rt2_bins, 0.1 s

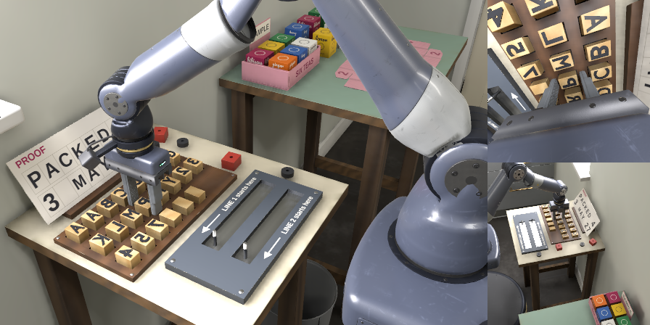R 556 138 28, 0 -1 -100, 100 0 0, 44. Base. Camera 37 655 607, 42 -71 -57, -86 -50 -1

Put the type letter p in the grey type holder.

0 128 128 128 128 128 128 198 128 128 128
